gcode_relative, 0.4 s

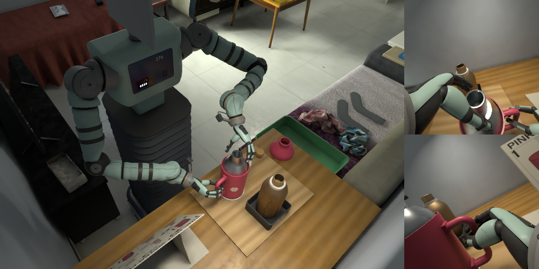R 462 23 932, 38 89 -26, 92 -40 0, 5, tips 13 30 105, 18 48 105, 3 48 105. L 451 110 1065, 16 -49 -86, -95 -30 0, 74, tips 13 5 105, 18 -83 105, 4 -82 105. Base. Camera 860 -420 1924, -50 43 -75, 63 77 2

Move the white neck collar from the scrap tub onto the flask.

T1 G91 G1 X0.0 Y0.0 Z0.0 A0.0 B0.0 C0.0 S4.9
T2 G91 G1 X11.8 Y3.7 Z37.0 A5.5 B0.8 C-4.8 S74.3
